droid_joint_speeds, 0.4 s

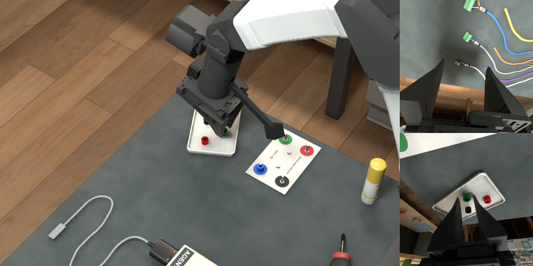R joints 3 22 101 42 91 4, 437 -278 21, 26 -1 -97, 1 100 0, 25. L joints 0 24 78 78 88 -1, 397 294 113, 1 -4 -100, 2 100 -4, 75. Camera -7 326 929, 40 -49 -78, -80 -60 -4

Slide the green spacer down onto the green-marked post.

[0.00, 0.00, 0.00, 0.00, 0.00, 0.00, 0.98, 0.00, 0.00, 0.00, 0.00, 0.00, 0.00, 0.00]
